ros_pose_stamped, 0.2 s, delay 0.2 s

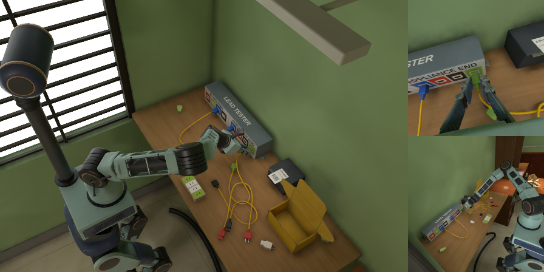R 661 -47 62, 67 -4 -74, -4 -100 1, 21. Base. Camera -63 -806 1378, 35 54 -76, 85 -53 1
pose: {position: {x: 0.6614, y: -0.0466, z: 0.0617}, orientation: {x: 0.933, y: -0.016, z: 0.358, w: 0.014}}
gripper: {position: 0.0205}
base: {forward: 0.0000, left: 0.0000, turn_left: 0.000}

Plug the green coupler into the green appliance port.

pose: {position: {x: 0.6696, y: -0.0480, z: 0.0629}, orientation: {x: 0.929, y: -0.016, z: 0.369, w: 0.015}}
gripper: {position: 0.0000}
base: {forward: 0.0001, left: 0.0000, turn_left: 0.000}
